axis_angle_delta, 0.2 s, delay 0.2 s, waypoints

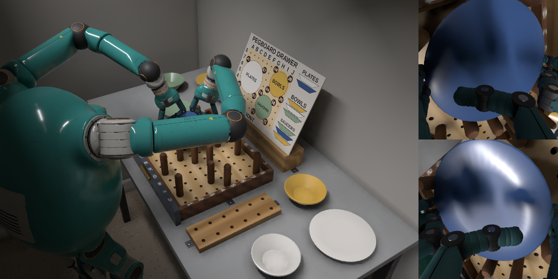R 448 -214 132, -25 32 -91, 55 -73 -41, 40, tips 0 24 113, 12 81 144, -12 83 143. L 412 -172 130, 25 -32 -92, 55 -73 40, 39, tips 0 -24 114, 12 -82 143, -12 -80 144. Base. Camera -550 -864 974, 67 40 -62, 50 -87 -2

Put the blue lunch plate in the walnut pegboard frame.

right position: -0.2 0.4 -3.9; rotation: 0.38 0.80 0.45 0.5; gripper: 2.5; thumb: 0.0 0.0 0.0; index: 0.0 -1.0 0.4; middle: 0.0 -0.9 0.4
left position: 0.2 -0.2 -3.8; rotation: -0.87 -0.27 -0.42 0.9; gripper: 2.5; thumb: 0.0 -0.1 0.0; index: 0.0 0.8 0.4; middle: 0.0 0.9 0.4
base: 0.0 0.0 0.0
